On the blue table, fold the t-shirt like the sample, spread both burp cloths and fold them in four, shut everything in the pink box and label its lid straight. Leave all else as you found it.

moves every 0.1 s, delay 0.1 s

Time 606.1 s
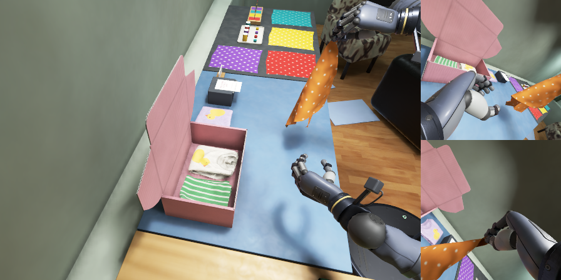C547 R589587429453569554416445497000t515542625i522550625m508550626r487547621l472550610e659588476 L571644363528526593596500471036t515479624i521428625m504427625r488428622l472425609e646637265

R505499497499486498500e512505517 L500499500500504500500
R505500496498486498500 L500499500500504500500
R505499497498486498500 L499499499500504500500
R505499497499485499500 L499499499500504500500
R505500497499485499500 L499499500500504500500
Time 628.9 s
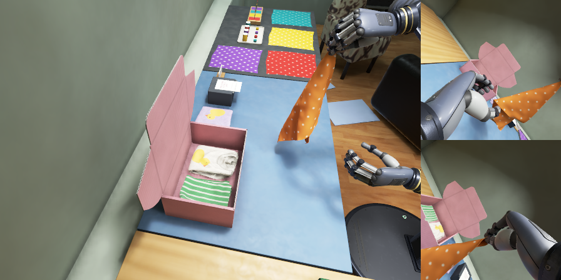C547 R580587411440573532420448470000t515543624i522549625m508551627r487547621l472550610e658587475 L604642371446496584584500554044t515483624i521424625m504424625r488423622l473421609e652650267

R493500498502516501500 L506501513501491501500e491519530
R493500498501516501500 L507501514501491501500e493521533
R493500498501516501500 L507501515502491501500e495522535
R493501498502515501500 L506501516502491502500e496520536
R493501498502515502500 L506502517501491502500
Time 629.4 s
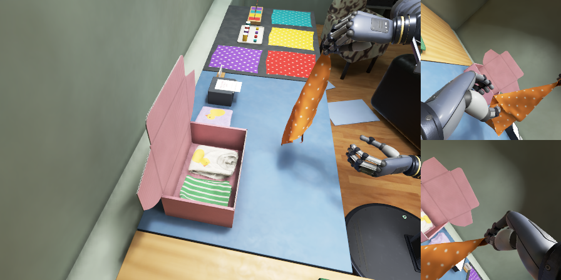C547 R577587411452572550415447494000t515543624i522549625m508551627r487547621l472550610e652582461 L607642378433493573574500568044t515483624i521424625m504424625r488423622l473421609e648662284

R494501498501516501500 L506502518501491501500
R494500498501516501500 L507501519502491501500e506519539
R494500498502516501500 L507501519501491502500e513522539
R494500498502516502500 L507501519501491502500e517522539
R494500498501515502500 L506501520501491501500e519520539
